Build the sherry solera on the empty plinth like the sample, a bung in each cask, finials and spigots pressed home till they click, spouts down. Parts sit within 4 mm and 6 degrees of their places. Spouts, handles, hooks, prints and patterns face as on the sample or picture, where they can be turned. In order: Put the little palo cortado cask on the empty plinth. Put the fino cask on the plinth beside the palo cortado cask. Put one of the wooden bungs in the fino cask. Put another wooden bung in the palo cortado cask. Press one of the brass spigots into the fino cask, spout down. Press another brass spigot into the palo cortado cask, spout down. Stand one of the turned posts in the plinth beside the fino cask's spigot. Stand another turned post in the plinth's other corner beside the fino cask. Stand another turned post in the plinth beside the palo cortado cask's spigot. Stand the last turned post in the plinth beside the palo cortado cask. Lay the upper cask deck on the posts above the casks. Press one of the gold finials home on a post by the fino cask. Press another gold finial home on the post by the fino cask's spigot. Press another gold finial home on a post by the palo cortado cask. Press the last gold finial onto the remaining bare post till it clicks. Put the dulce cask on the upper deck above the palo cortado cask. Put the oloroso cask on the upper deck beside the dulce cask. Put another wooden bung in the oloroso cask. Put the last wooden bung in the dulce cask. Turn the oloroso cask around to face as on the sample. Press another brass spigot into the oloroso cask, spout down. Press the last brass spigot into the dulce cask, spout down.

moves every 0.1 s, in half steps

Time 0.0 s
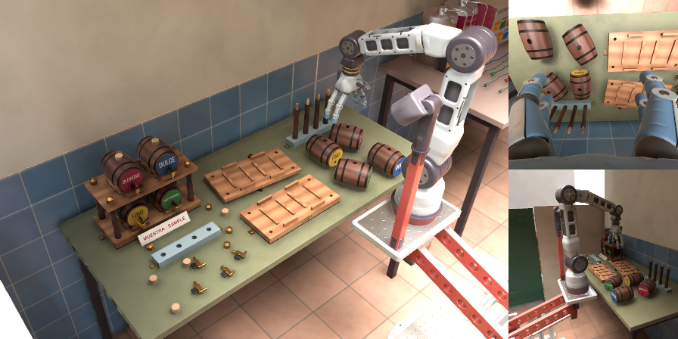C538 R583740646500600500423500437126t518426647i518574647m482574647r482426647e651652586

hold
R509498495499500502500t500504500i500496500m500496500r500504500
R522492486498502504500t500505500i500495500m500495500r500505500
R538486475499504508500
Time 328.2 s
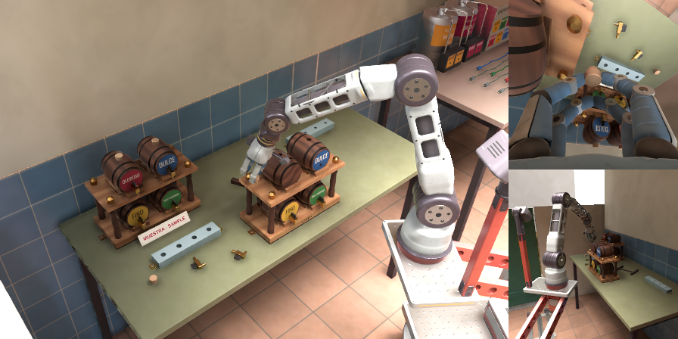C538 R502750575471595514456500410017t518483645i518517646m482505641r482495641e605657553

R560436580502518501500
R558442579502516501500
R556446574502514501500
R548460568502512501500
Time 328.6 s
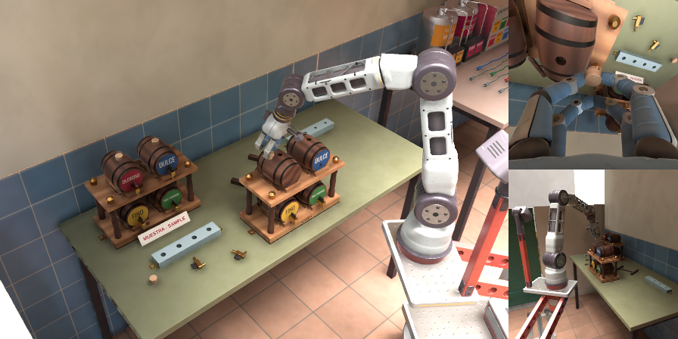C538 R514739590472594518446500416017t518483645i518517646m482505641r482495641e617654555

R544476557502510501500
R535500544500506500500
R524518530500504500500
R512530517
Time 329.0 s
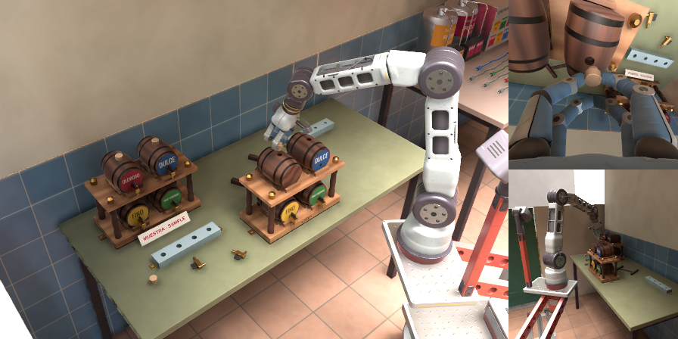C538 R520740599472594519443500418017t518483645i518517646m482505641r482495641e622653555

R505530504501502498500
R502520501
R500508500
hold
hold
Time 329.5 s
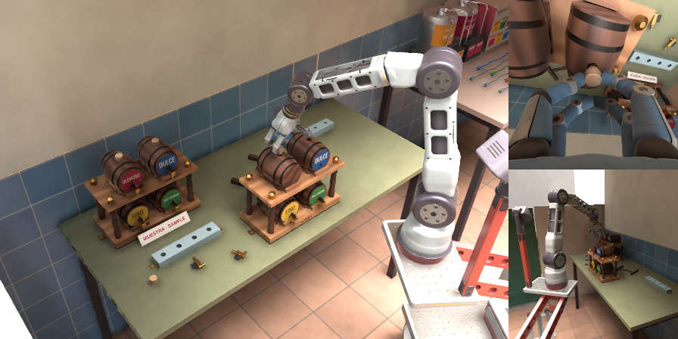C538 R521743599473594520442501418017t518483645i518517646m482505641r482495641e621653556

R500502500
R503506499
R503508499
R500506500
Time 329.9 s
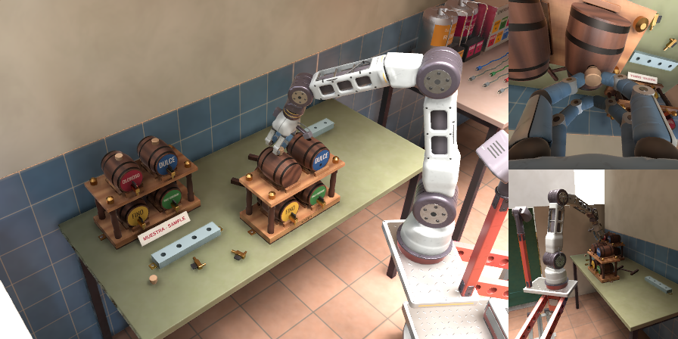C538 R521744599473594520442501418017t518483645i518517646m482505641r482495641e621653556

R500506500
R500508500
hold
hold
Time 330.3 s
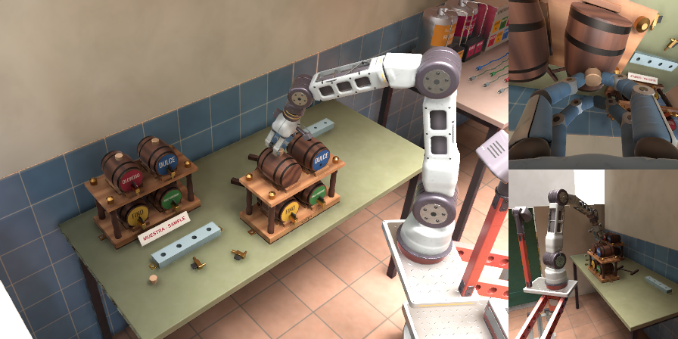C538 R521745599473594520442501418017t518483645i518517646m482505641r482495641e620654556

hold
R500508500
R500514500
R500518500
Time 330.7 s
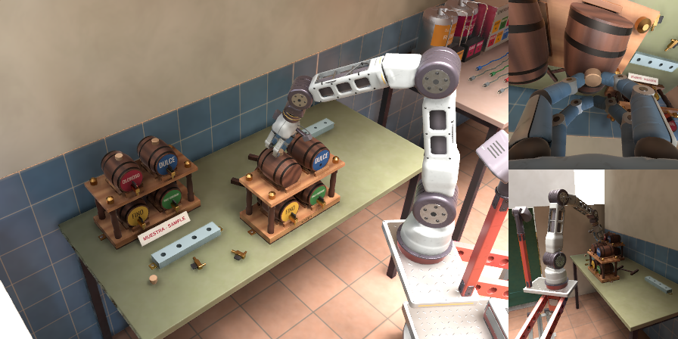C538 R521747599473594520442501418017t518483645i518517646m482505641r482495641e620654556

R499518502
R499520502
R499522502
R499524502
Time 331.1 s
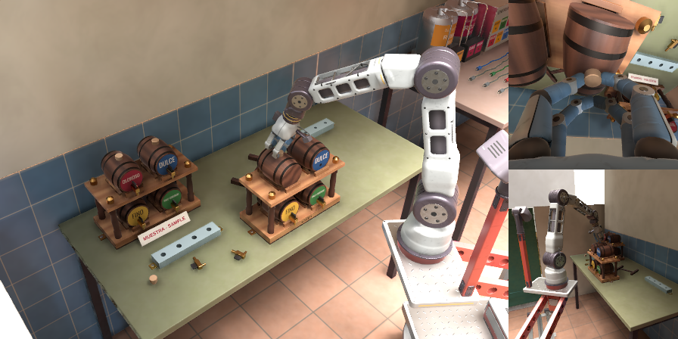C538 R521748599473594519442500418017t518483645i518516645m482505641r482495641e619654556

R499522502
R499518502
R500512500
R500506500502500501500
R500502500
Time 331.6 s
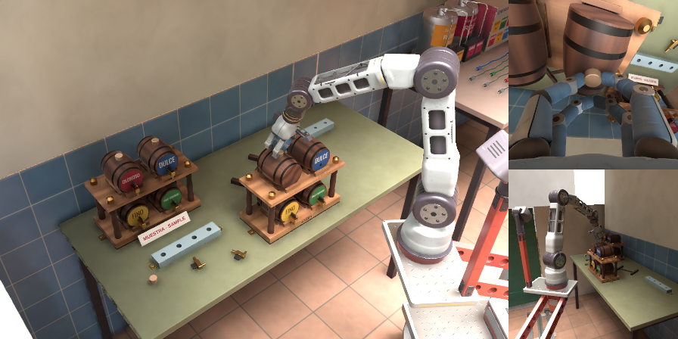C538 R521748599473594519442500418017t518483645i518516645m482505641r482495641e619654556

R500502500
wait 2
Rt500515494i500478491m500486493r500513493
Rt500501500i500499500m500499500r500501500
Rt500499500i500501500m500501500r500499500
hold
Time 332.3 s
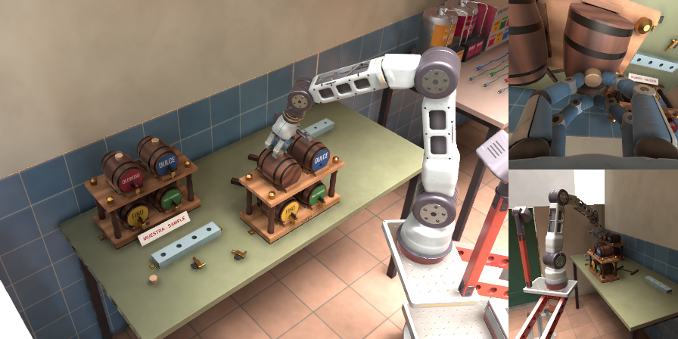C538 R521747599473594520442500418021t518482646i518518646m482507642r482493642e620654556

Rt500500499m500500499r500500499
Rt500499500i500500499
Rt500496500i500504500m500504500r500495500
Rt500492501i500508501m500513503r500487503
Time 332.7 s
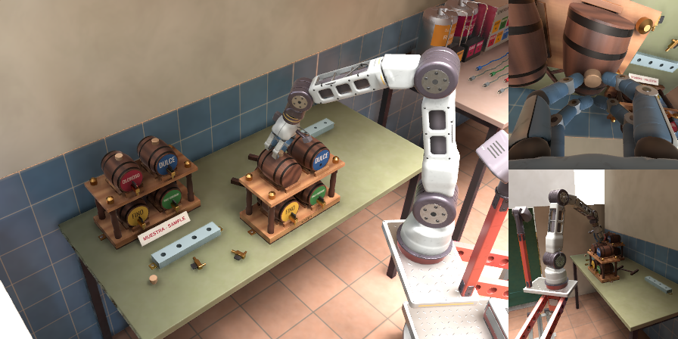C538 R521748599473594520442500418026t518478646i518521646m482509642r482490642e620654556

Rt500492501i500507501m500515504r500485504
Rt500496501i500504501m500513504r500488504
Rt501500500i500501500m500508502r500492502
Rr500496501
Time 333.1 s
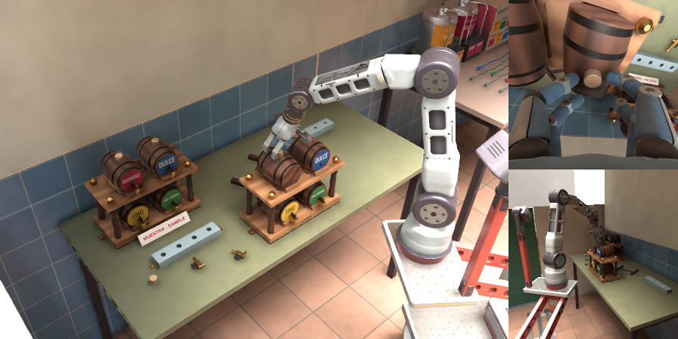C538 R521748599473594520442500418037t518473646i518526647m482524646r482476646e620654556

hold
Rt500501500
Rm500501500r500499500
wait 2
R500484500
R502468496
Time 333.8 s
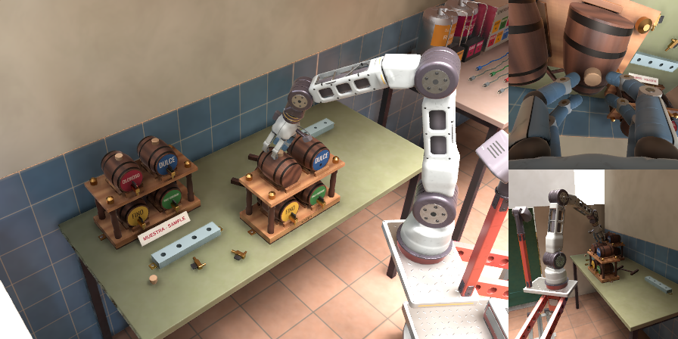C538 R521746599473594520442501418035t519474646i518526646m482525646r482474646e620654556

R508460482
R514468465500498500500
R509480447501498503500
R493494438501496503500
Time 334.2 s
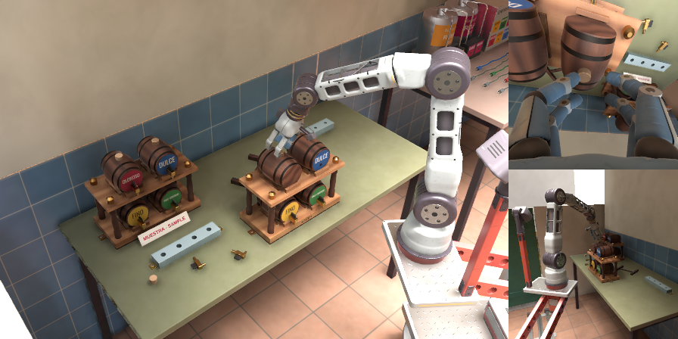C538 R523740591471594520443500418035t519474646i518526646m482525646r482474646e625653553

R469512433
R447530434501496503500
R430548437501494503500
R419554441500494504500
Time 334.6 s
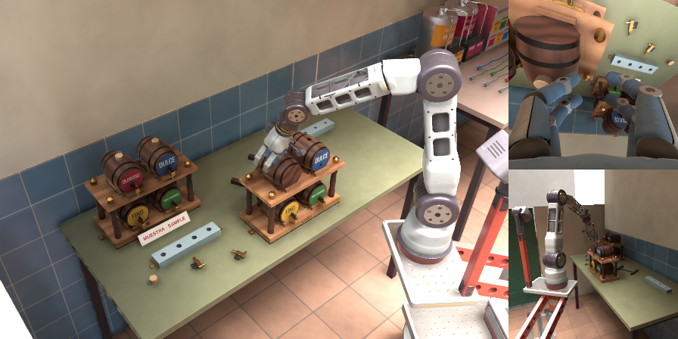C538 R511747578470593520446500416035t519474646i518526646m482526646r482474646e619654552

R414560443500494504500
R414562443502494505500
R416562444502492505500
R416562444502492505500
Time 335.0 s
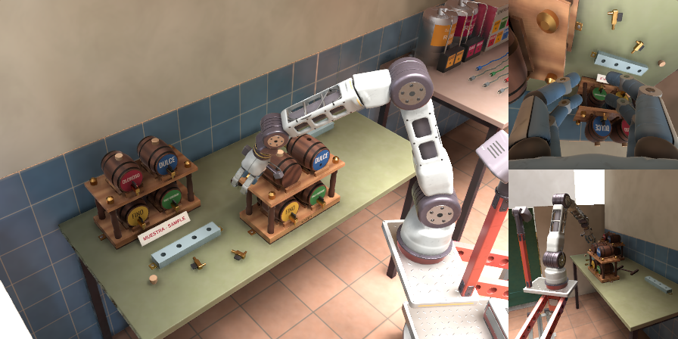C538 R494759567466592520450500414035t519474646i518526646m482526646r482474646e601659551

R416560444501492507500
R415562446501492507500
R415560446502492505500
R416562444502494505500
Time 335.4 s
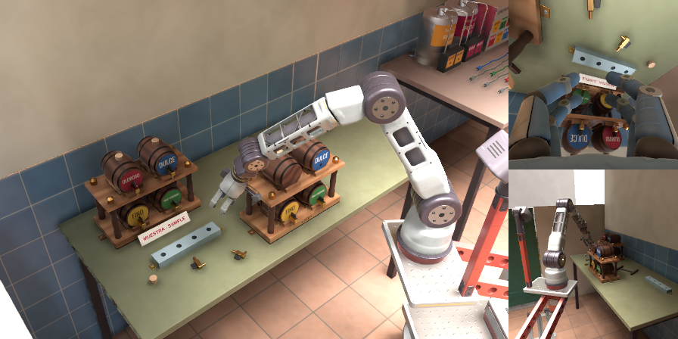C538 R476771556462590519454500411035t519474646i518526646m482526646r482474646e584667547

R416560444504494506500
R416562444503492508500
R415560446501492507500
R415562446502492505500
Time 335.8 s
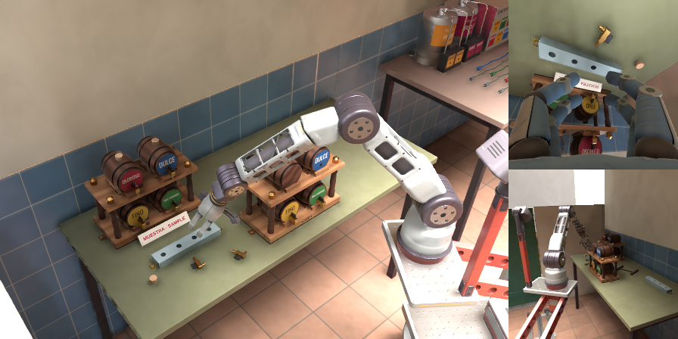C538 R459783545458589519458500409035t519474646i518526646m482526646r482474646e569679542

R415560446502494505500
R416562444504494506500
R415560446504494506500
R415562446502494505500
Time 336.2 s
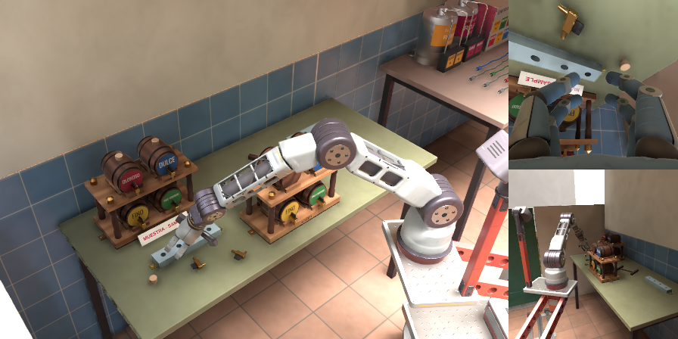C538 R441796534454587519462501407035t519474646i518526646m482526646r482474646e554696536

R421556451502494505500
R428552454
R439542459500496504500
R449536468
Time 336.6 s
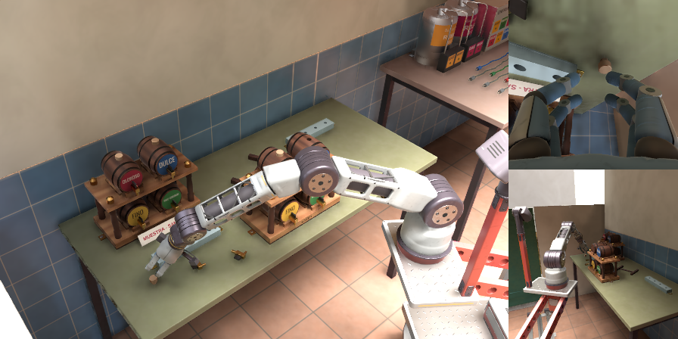C538 R427806525452586519465500406035t519474646i518526646m482526646r482474646e544715530

R462524476501498503500
R473520483
R486510492
R495504498
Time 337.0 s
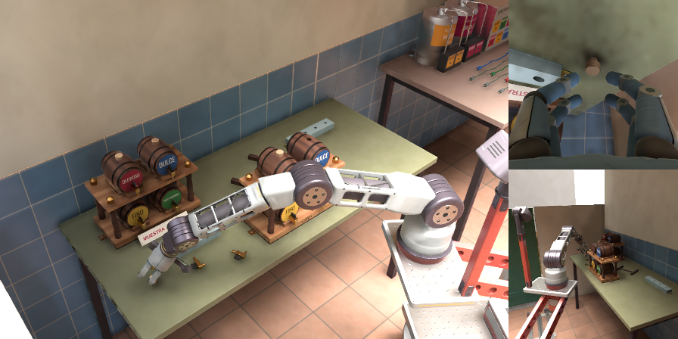C538 R423809522451585519465501406035t519474646i518526646m482526646r482474646e541725528

hold
hold
hold
R497504501
R497512503501500503500
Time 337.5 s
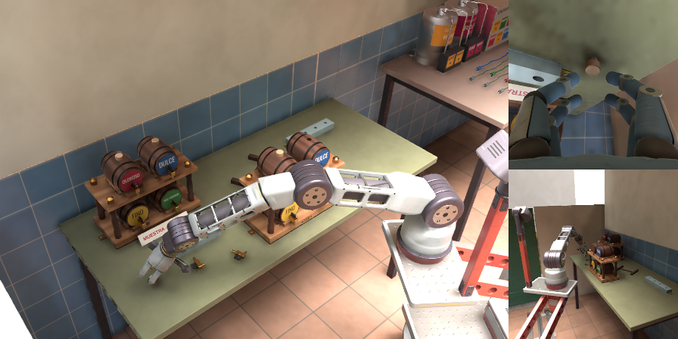C538 R422809523451585519465501406035t519474646i518526646m482526646r482474646e541726528

R494520504
R494522504
R494522504
R495518502
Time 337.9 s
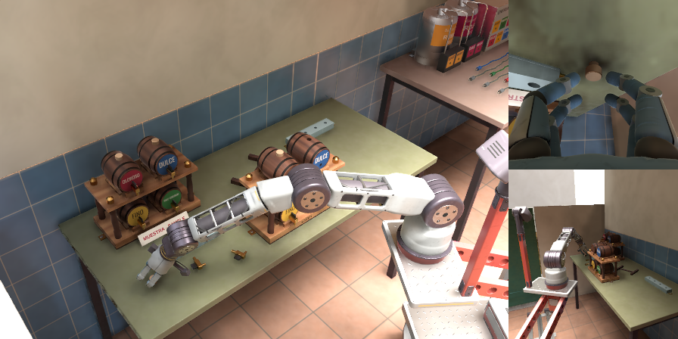C538 R421813523450585519465501406035t519474646i518526646m482526646r482474646e540729528

R497512501
R497508501
hold
R500502500
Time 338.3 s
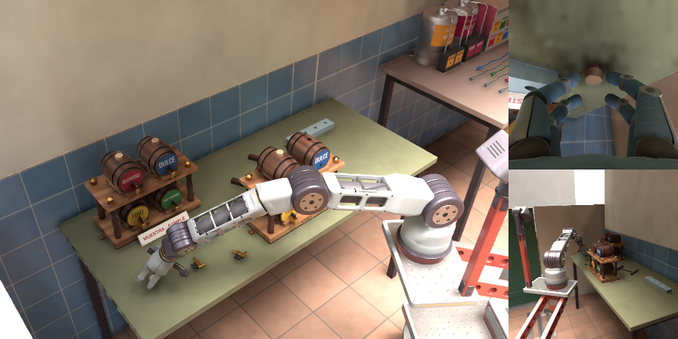C538 R421815524450585519465501406035t519474646i518526646m482526646r482474646e539731529

hold
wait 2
Rt500503500i500497500m500497500r500503500
Rt500506500i500493500m500494500r500506500
Rt500509500i500490500m500491500r500509500
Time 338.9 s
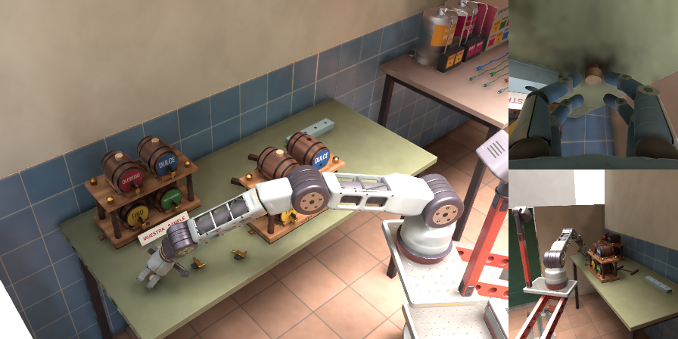C538 R421815524450585519465501406027t519479646i518522647m482522646r482478646e539730528

Rt500505500i500496500m500496500r500504500
Rt500507498i500489497m500489497r500511497
Rt500517492i500475488m500476489r500524489
Rt500526486i500463478m500465480r500535480
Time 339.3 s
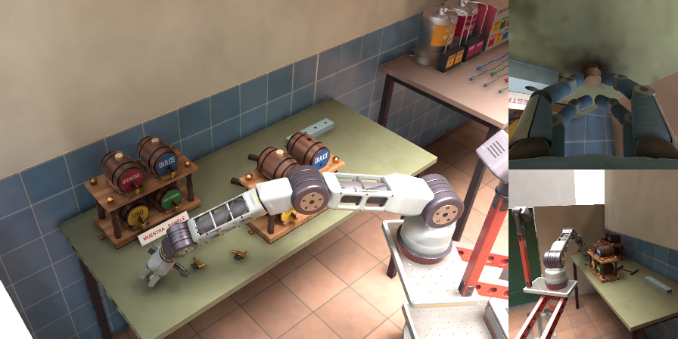C538 R421815524450585519465501406018t519483646i518517646m482506641r482494641e539730528

Rt500527486i500463478
Rt500528486i500461478m500475485r500524485
hold
hold
R506486507i500461477
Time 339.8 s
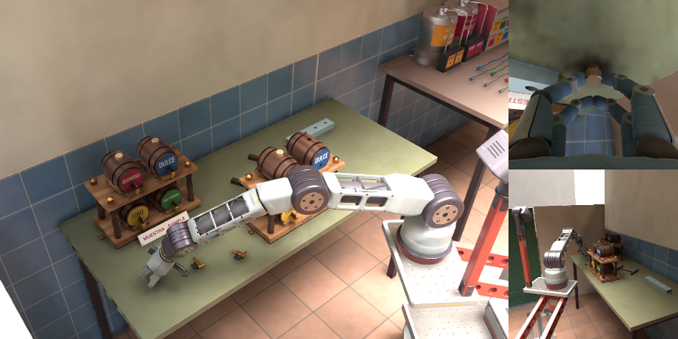C538 R421815524450585519465501406017t519484645i518517646m482505641r482495641e539731528

R512472517
R520454533
R529448546
R539434559
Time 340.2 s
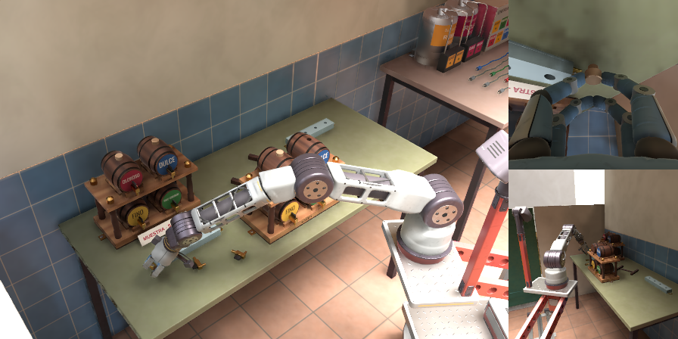C538 R425807529450584519465501406017t519484645i518517646m482505641r482495641e542720532

R544426568
R547422572
R549420575499500497500
R548420574
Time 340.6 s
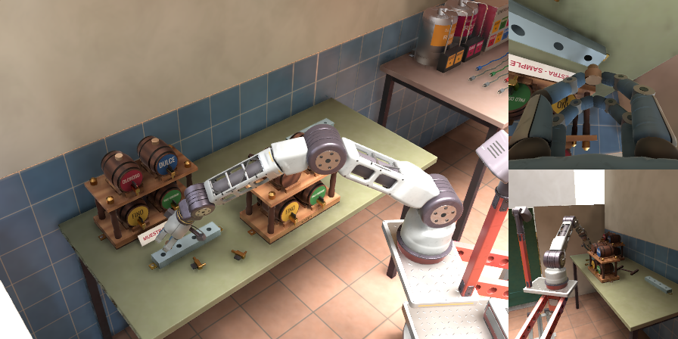C538 R434792543450585519465500406017t519484645i518517646m482505641r482495641e551701540

R547420576
R548422574
R549422575
R548422574
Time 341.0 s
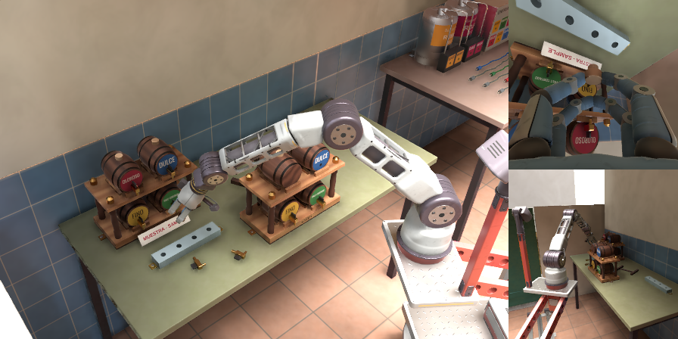C538 R444776558450585519465500406017t519484645i518517646m482505641r482495641e561686548

R548422574
R548420572
R548420574
R549422575
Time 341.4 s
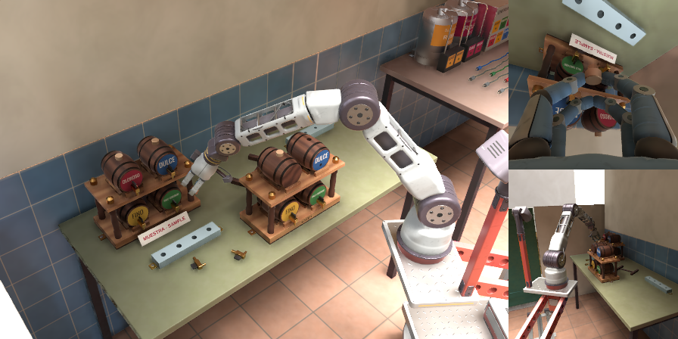C538 R454760573451585518465500406017t519484645i518517646m482505641r482495641e573675554

R552424574
R559428573
R569436571
R581448568
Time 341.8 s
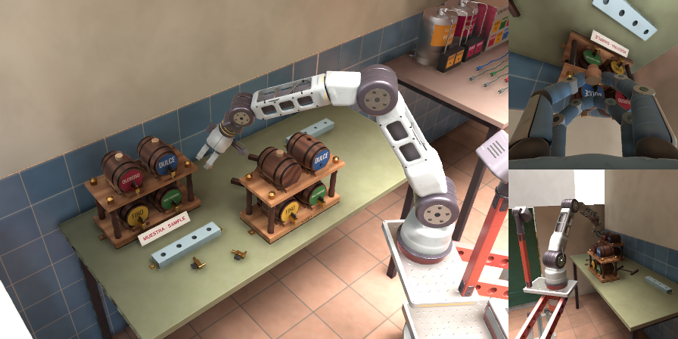C538 R466746588451585518465500406017t519484645i518517646m482505641r482495641e586667559

R591458561
R600472554
R606484548
R610494543
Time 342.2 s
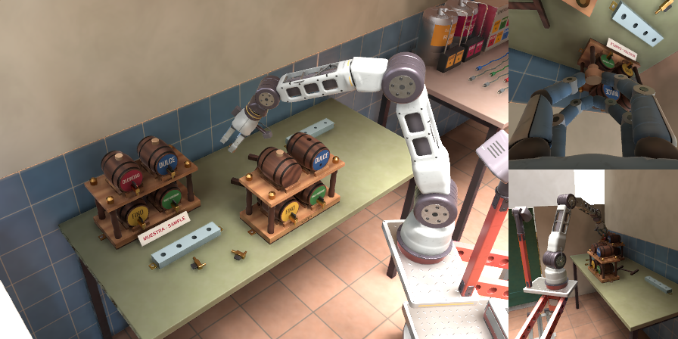C538 R486740599450585518466500406017t519484645i518517646m482505641r482495641e602659560

R611498542
R613498541
R614500539
R614500539
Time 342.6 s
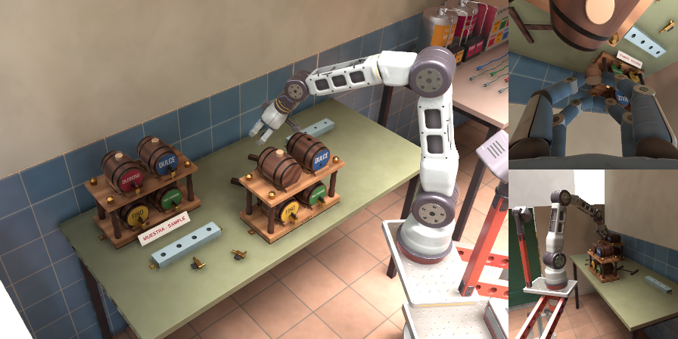C538 R508739607450585518466500406017t519484645i518517646m482505641r482495641e619654558

R612500538
R610500539
R606500537
R596500535
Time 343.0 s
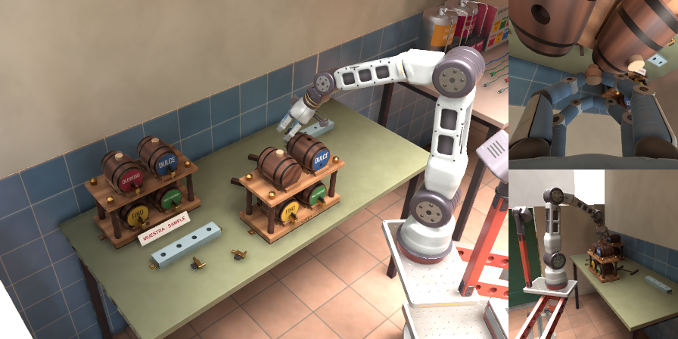C538 R531740614450585518466500406017t519484645i518517646m482505641r482495641e634652553

R583500529
R566500523
R552502517
R531512510
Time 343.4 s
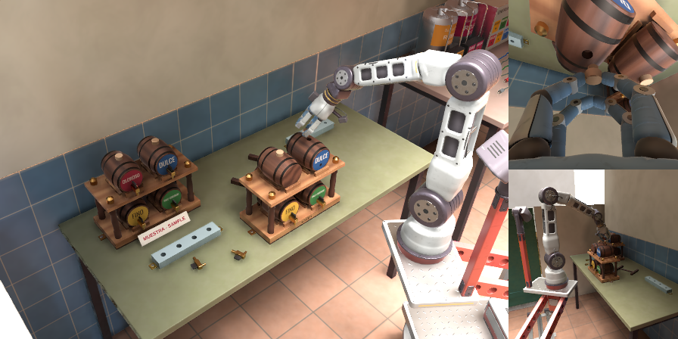C538 R545740619450585518466500406017t519484645i518517646m482505641r482495641e640652548

R515518505
R504516502
hold
hold
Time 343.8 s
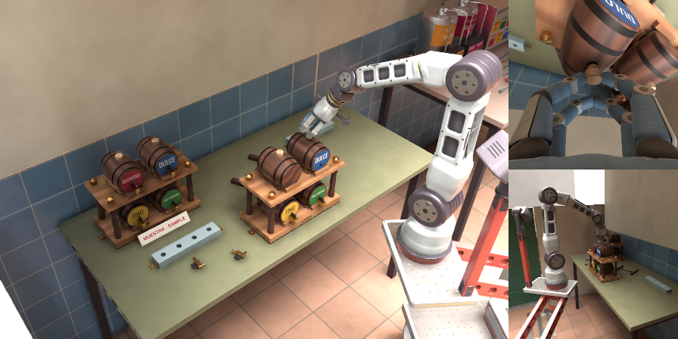C538 R547742619451585518465500406017t519484645i518517646m482505641r482495641e640652548

hold
R499502502
hold
R501504503
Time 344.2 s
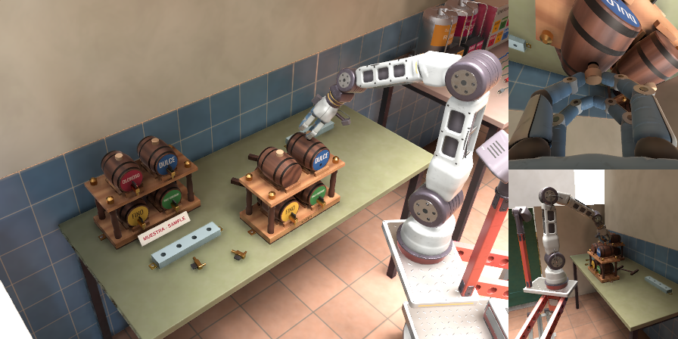C538 R547743620451585518465500406017t519484645i518517646m482505641r482495641e640652549

R502504501
R500508500
R500508500
hold
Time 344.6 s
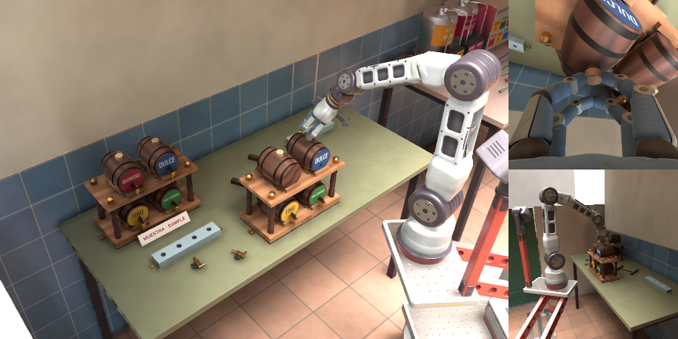C538 R547744620451585518466500406017t519484645i518517646m482505641r482495641e640652549

hold
hold
R501504498
R501508498
R501510498
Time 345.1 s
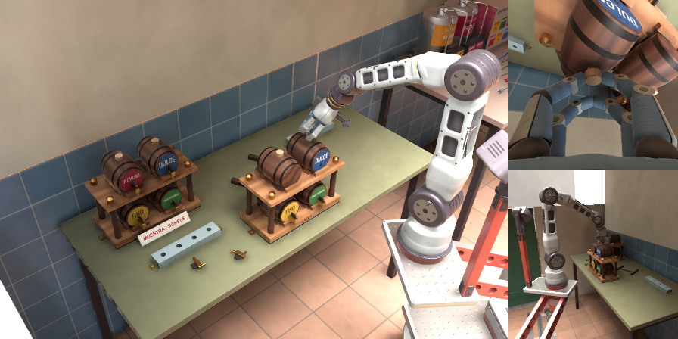C538 R547745619451585518465500406017t519484645i518517646m482505641r482495641e639652549

R501512498
R500516500
R498520499
R497522501
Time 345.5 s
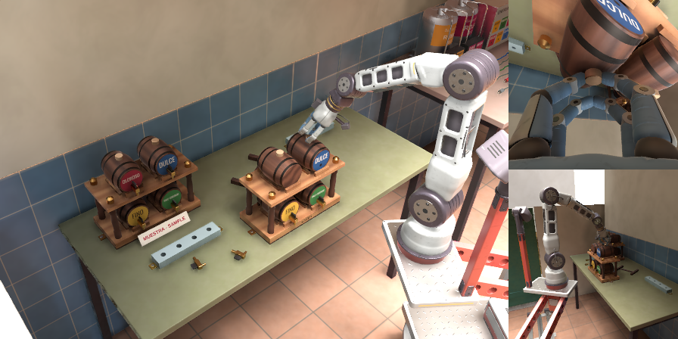C538 R547747619451585518465500406017t519484645i518517646m482505641r482495641e639652550

R497520501
R497520501
hold
R500516500
R501510498
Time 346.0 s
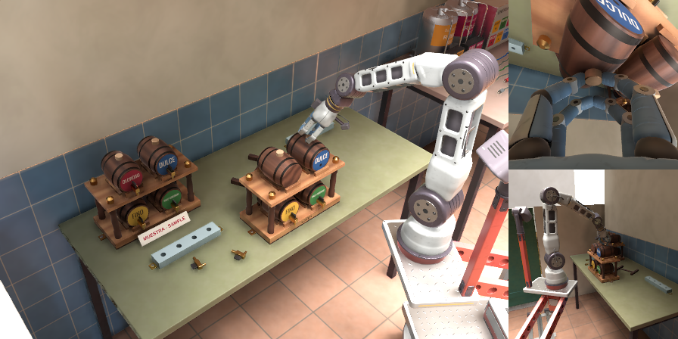C538 R547747619451585518465500406017t518484645i518517645m482505641r482495641e638652550

R503504499
R503502499
hold
R500502500
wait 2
Rt500514494i500479491m500487493r500513493
Rt499500500i500499500m500499500r500501500
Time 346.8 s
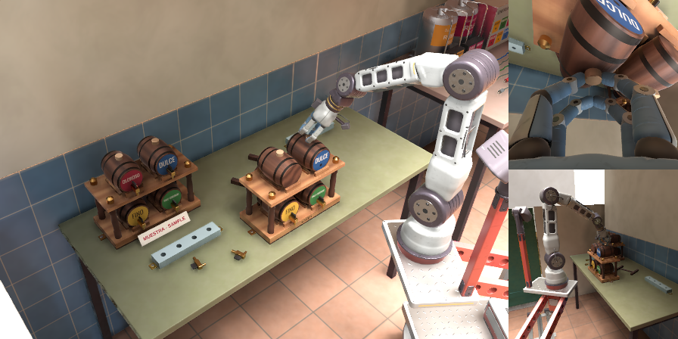C538 R547747619451585518465500406018t519483645i518517646m482505641r482494641e639652550

Rt500499500i500501500m500501500r500499500
hold
Rt501500500
Rt500499500i500500499m500500499r500500499
Rt500495500i500504500m500505501r500495501
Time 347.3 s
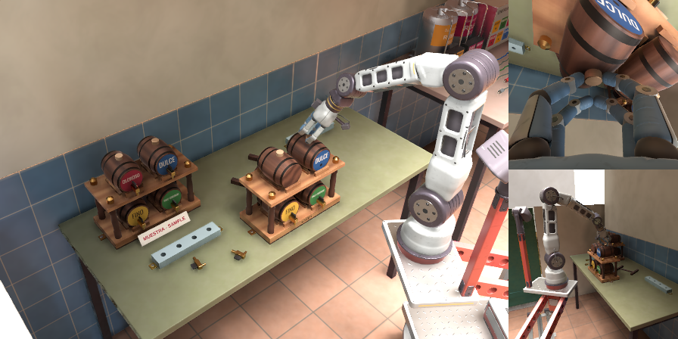C538 R547747619451585518465500406023t519481646i518520646m482507642r482492641e639652550

Rt500491500i500507500m500514503r500488503
Rt500493501i500507501m500515504r500486504
Rt500497501i500503501m500513504r500488504
Rr500492502
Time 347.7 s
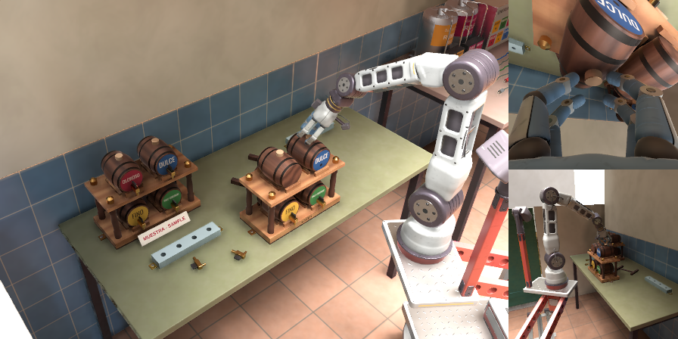C538 R547747619451585518465500406037t519473647i518526646m482522646r482478646e639652550

Rt500501500m500504501
hold
hold
R500484500t500497500i500503500m500504500r500496500
R499468497t500493500i500507500m500507500r500493500
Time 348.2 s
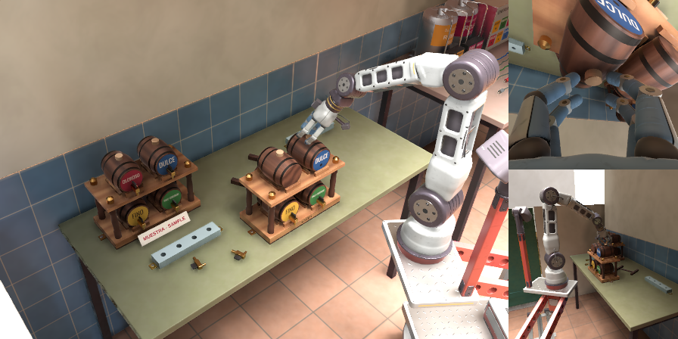C538 R547746619451585518465500406037t519474647i518526647m482526647r482474646e639652550

R490460489495504496500t500491500i500510500m500510500r500490500
R476462480491508491500t500490500i500511500m500511500r500489500
R467464472486514487500t500489500i500511500m500512500r500488500
R465466466483518484500t500489500i500511500m500512500r500488500
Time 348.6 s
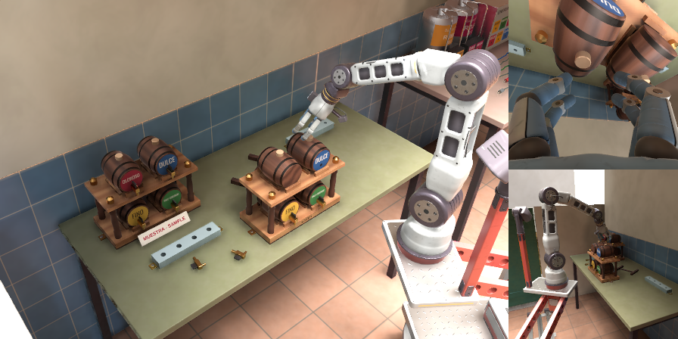C538 R543738616456588516460497408061t519461647i518538647m482538647r482462646e639652549

R460474462483520479500t500489500i500512500m500512500r500488500
R456480460483522479500t500489500i500512500m500512500r500488500
R456492460483524479500t500489500i500512500m500512500r500488500
R458502461484524477500t500489500i500511500m500512500r500488500
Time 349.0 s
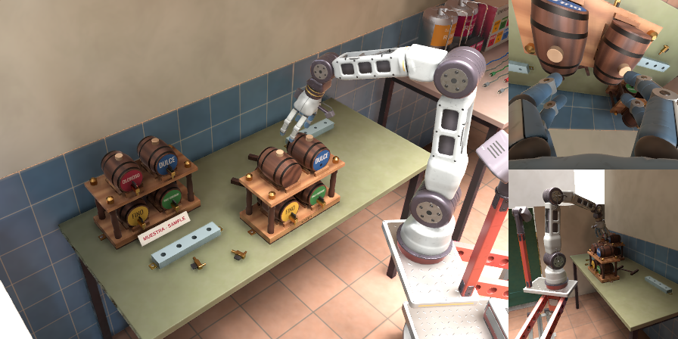C538 R536734608471595511446494416090t519447647i518553647m482553647r482447647e631652554

R459518464485524476500t500490500i500510500m500510500r500490500
R461528465485524476500
R465536471488522479500
R472538474489520482500
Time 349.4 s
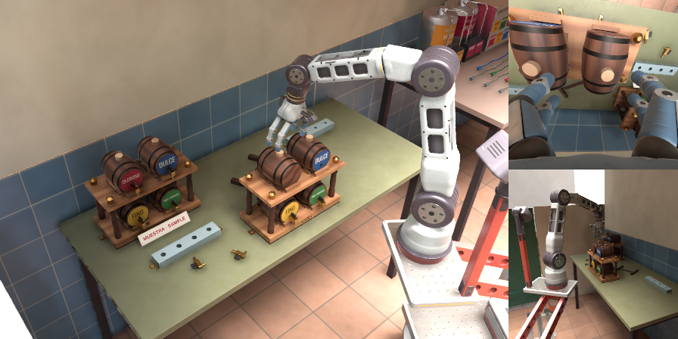C538 R529739601489599505432496427109t519437647i518562647m482562647r482438647e618654559

R479538479491518485500r500499500
R481536483492514488500
R483528488495510491500
R487524490497506492500
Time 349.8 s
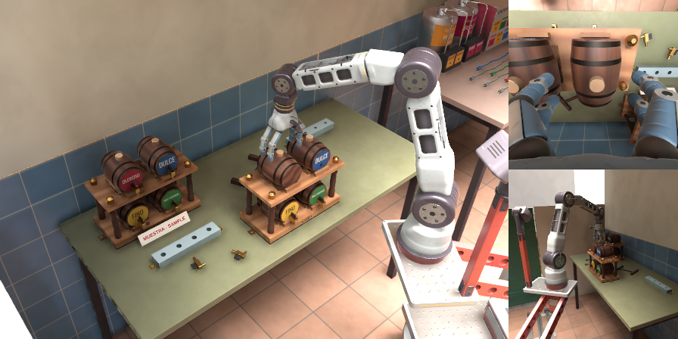C538 R525746598499600501425499434109t519437647i518562647m482562647r482437647e609657562

hold
hold
hold
R500500500
R500500500500502500500
